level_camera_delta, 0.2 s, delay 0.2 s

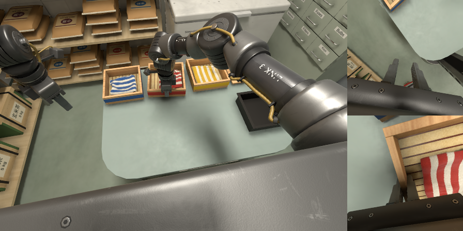R -34 652 498, 0 100 0, -4 0 100, 10. L -350 426 285, 1 100 1, 77 0 -63, 31. Camera 686, 0 87 49, 100 0 0

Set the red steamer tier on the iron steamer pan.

R500489499500500500490 L500500500
